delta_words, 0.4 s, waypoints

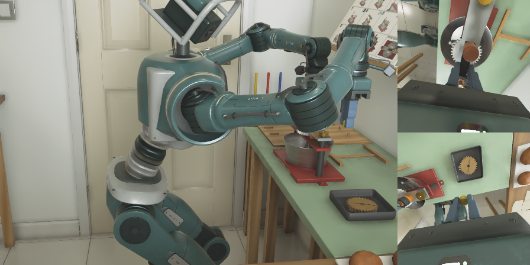R 379 346 1093, 0 100 0, 12 0 -99, 18. L 355 407 1328, 1 100 -7, 99 0 15, 19. Base. Camera 579, 0 33 94, 100 -1 0

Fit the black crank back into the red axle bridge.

R right 0 tipaway 0 close 18 L down 1 tipaway 0 open 21 B500500500
